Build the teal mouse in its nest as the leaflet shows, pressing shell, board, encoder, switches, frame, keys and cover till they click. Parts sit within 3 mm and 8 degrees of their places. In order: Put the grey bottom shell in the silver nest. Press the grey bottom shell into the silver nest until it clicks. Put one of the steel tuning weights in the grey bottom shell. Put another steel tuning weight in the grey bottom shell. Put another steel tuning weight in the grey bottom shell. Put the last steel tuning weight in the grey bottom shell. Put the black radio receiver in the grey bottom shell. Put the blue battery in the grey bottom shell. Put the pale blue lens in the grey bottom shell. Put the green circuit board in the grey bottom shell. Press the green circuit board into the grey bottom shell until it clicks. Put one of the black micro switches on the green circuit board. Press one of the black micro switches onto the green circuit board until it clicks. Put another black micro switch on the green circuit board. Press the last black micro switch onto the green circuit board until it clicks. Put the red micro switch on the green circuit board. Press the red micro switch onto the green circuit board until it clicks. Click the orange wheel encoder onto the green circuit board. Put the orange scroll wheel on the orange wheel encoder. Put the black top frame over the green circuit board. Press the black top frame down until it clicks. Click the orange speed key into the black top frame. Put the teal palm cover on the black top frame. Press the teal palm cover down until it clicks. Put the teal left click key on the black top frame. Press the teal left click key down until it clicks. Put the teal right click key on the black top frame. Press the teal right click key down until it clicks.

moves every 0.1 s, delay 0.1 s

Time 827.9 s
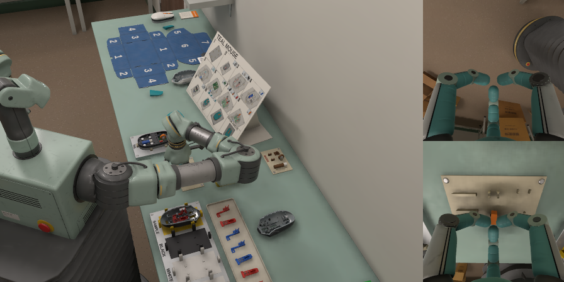C545 R476792502501600501480501402009t500487632i511507632m491505631e526727454 L327764545500600500593500462014t500515632i513492632m487493633e267703508

R499480501m501500500
R496474507
R490471514500499500500
R482474526
R475481538499498500500
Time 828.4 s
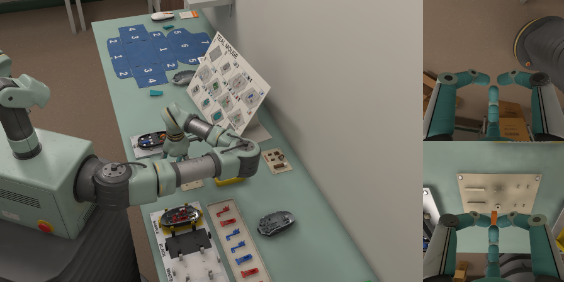C545 R473783507501600501481501402008t500487632i511507632m491505631e525723459 L327763544500600500593500462014t500515632i513492632m487493633e267703508

R468488549499497500500
R463494557500497500500
R461497559500497500500
R461498558501497500500
R465499552501497500500
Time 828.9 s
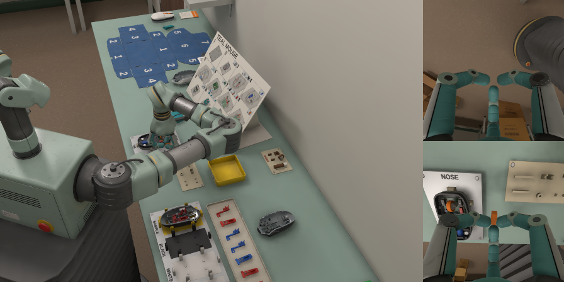C545 R461781527500600500484500401008t500487632i511507632m491505631e514721477 L327764545500600500593500462014t500515632i513492632m487493633e267703508

R471499543
R479499531501498500500
R487499519
R494501509i498497499
R498503503
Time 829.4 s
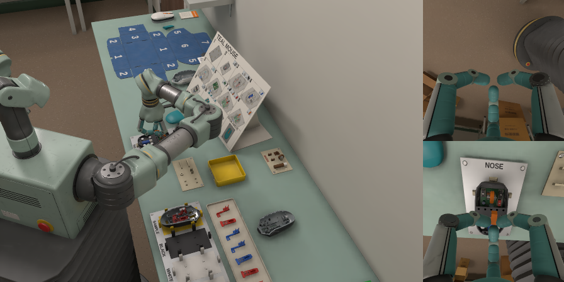C545 R451781542501600500487500401008t500487632i511507632m491505631e499720491 L327764545500600500593499462014t500515632i513492632m487493633e266703508

R500504500
hold
hold
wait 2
R501500498499498502500
R501502498497494506500
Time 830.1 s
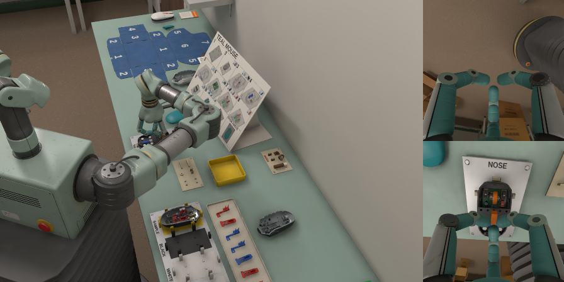C545 R450782543501600500487500401008t500487632i511507632m491505631e499721492 L327764545500600500593499462014t500515632i513492632m487493633e266703508

R502504498496493507500
R502506499497494506500
R501507499t500503499i498496498m501499500
R500507498500499501500
R500505498
